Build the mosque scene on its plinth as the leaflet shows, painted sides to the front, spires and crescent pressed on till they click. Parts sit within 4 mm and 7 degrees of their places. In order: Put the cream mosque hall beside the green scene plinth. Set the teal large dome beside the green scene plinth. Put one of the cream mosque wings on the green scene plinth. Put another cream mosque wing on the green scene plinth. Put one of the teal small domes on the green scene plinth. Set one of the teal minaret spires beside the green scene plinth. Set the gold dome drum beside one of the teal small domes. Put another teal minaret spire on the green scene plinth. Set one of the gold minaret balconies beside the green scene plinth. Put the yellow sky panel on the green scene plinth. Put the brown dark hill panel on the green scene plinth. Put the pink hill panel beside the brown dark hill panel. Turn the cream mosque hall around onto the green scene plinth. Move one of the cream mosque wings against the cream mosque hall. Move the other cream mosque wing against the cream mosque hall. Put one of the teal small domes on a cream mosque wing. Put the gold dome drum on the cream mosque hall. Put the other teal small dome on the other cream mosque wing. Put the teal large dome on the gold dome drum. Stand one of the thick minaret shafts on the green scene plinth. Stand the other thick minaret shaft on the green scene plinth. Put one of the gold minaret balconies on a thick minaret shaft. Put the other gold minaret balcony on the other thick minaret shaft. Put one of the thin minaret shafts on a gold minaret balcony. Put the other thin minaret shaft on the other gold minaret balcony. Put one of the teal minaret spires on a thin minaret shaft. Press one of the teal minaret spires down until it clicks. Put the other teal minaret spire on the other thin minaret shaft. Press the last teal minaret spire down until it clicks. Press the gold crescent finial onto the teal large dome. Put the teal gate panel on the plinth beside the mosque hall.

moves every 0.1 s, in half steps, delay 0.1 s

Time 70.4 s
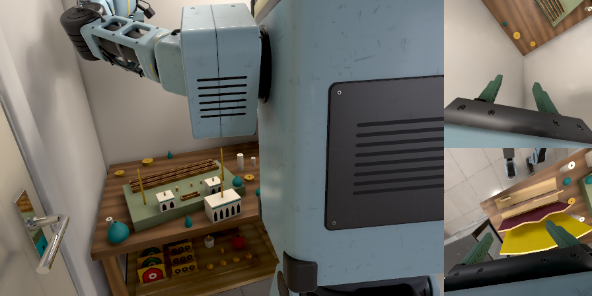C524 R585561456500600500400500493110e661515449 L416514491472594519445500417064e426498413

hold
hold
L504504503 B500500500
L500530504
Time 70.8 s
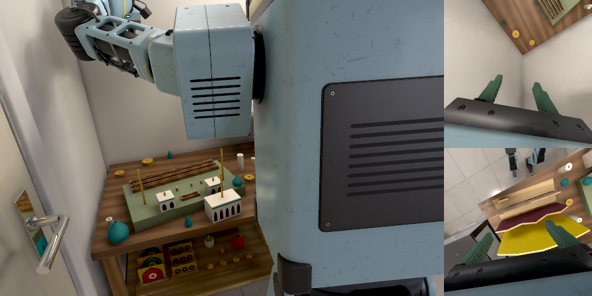C524 R584561456500600500400500493110e660515449 L416514491472594519445500417064e425498412

L497560506
L496586509
L500600513
L503606514
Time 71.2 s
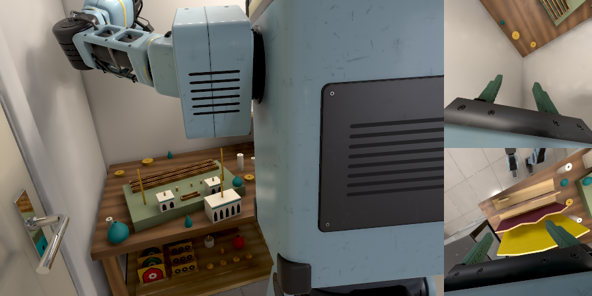C524 R584561455500600500400500493110e660515449 L415531493471594518445500417064e422506410

L500608513
L499608514
L500606513
L500606513
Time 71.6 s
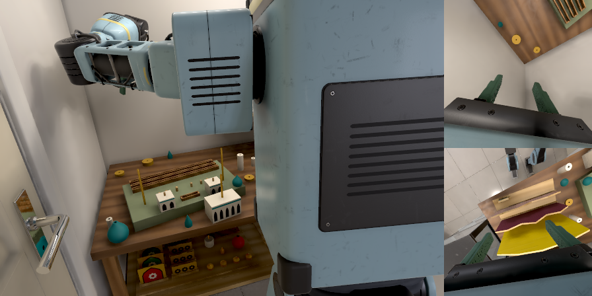C524 R584561455500600500400500493110e660515449 L415552496472594518445500417064e422512410

L500606513
L499606516
L499606516
L500608513
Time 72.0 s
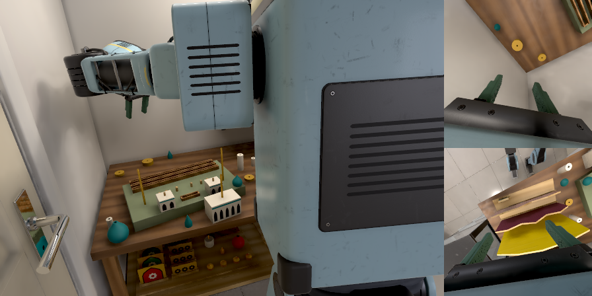C524 R584561455500600500400500493110e660515449 L415575499472594518445500417064e423521411

L500606513
L500606513
L499606512501502502500
L500602509
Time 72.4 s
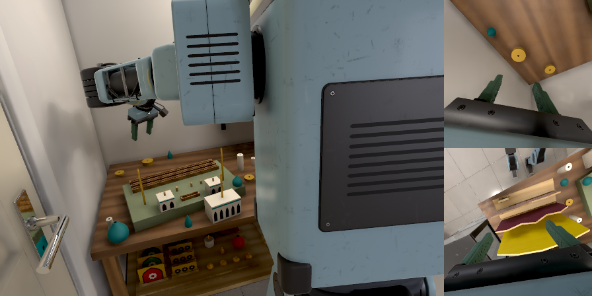C524 R584561455500600500400500493110e660515449 L415598502472594518445500417064e427530416

L499594507
L500578504
L499558503
L501530502
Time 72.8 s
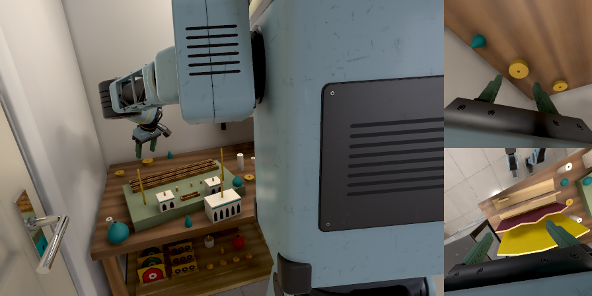C524 R584561456500600500400500493110e660515449 L415619504471594518444499417064e434540421

hold
hold
hold
L498514501502500499500
L498528501
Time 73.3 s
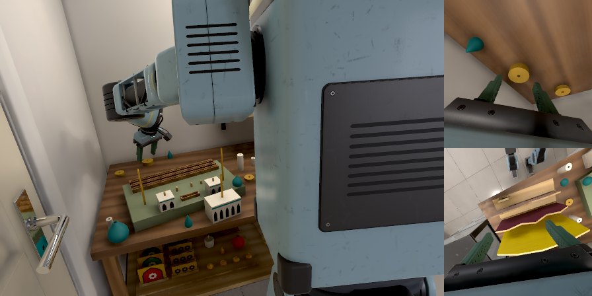C524 R584561455500600500400500493110e660515449 L416620504471594519444500417064e435541421

L500530500
L500522500
L500514500
L500508500
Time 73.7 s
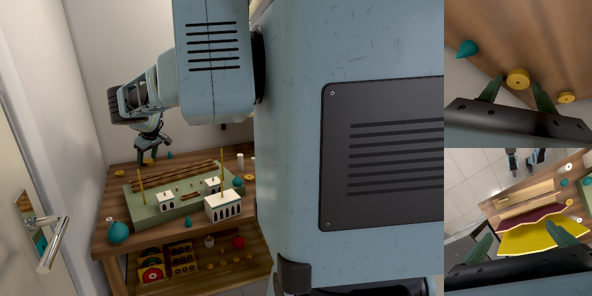C524 R584561455500600500400500493110e660515449 L415626504472594519444500417064e437544422

L500504500
hold
hold
L500500500500500500460
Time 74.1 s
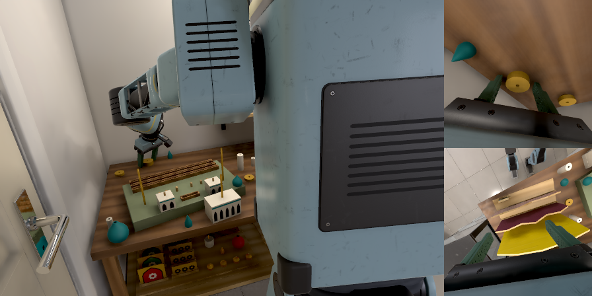C524 R584561455500600500400500493110e660515449 L415627504472594519444500417064e437544422

L500500500500500500460
L500500500500500500460
L500500500500500500460
L500500500500500500490
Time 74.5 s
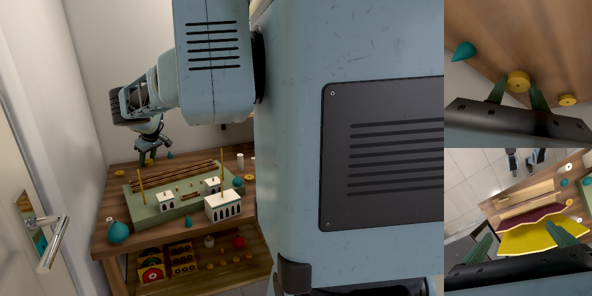C524 R584561455500600500400500493110e660515449 L415627504472594519444500417045e437544422

L500500500500500500490
L500500500500500500490
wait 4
L500470500500498500500
L500438500
L500412500500496500500
L503402496500496500500e467446484
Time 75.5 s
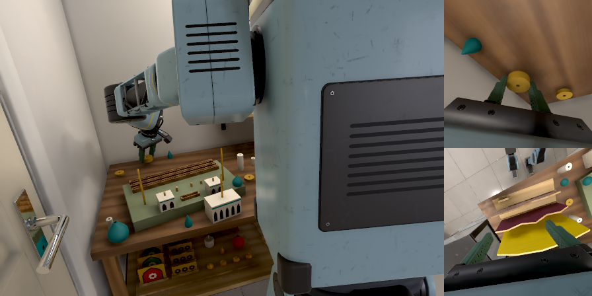C524 R584561456500600500400500493110e660515449 L415618504471594519445500416044e432539420

L511396492500496500500
L521400484500496500500
L537410471499496498500
L553422459497494499500
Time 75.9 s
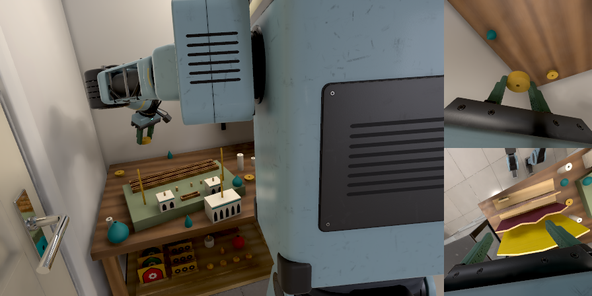C524 R584561455500600500400500493110e660515449 L419596501470594519448501415044e425528414

L568444448
L577464441500496500500
L582482437500494500500
L585492435497494499500
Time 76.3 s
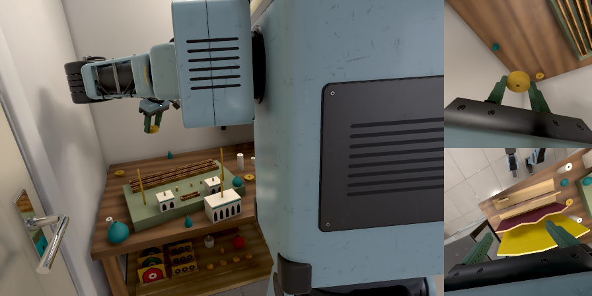C524 R584561455500600500400500493110e660515449 L434585490470593519451501413044e421525407

L588500436497496499500
L587502434499496498500
L587502434499496498500
L585502435497496499500
